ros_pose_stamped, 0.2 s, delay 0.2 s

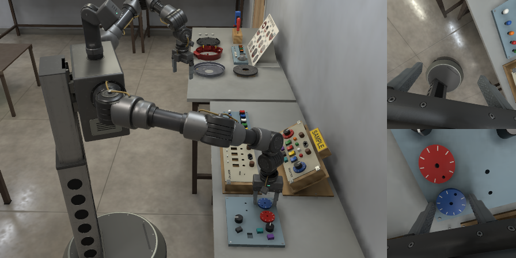R 599 -472 28, 1 0 -100, -92 40 -1, 66. L 481 283 269, 0 0 -100, 47 -88 0, 110. Camera 1 -1415 1069, 25 80 -54, 95 -30 0
right_pose: {position: {x: 0.5985, y: -0.4724, z: 0.0283}, orientation: {x: -0.546, y: 0.838, z: -0.001, w: 0.004}}
right_gripper: {position: 0.0661}
left_pose: {position: {x: 0.4813, y: 0.2830, z: 0.2686}, orientation: {x: -0.970, y: -0.242, z: -0.001, w: 0.001}}
left_gripper: {position: 0.1100}

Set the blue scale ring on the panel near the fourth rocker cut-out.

right_pose: {position: {x: 0.5989, y: -0.4724, z: 0.0340}, orientation: {x: -0.546, y: 0.838, z: -0.001, w: 0.004}}
right_gripper: {position: 0.0521}
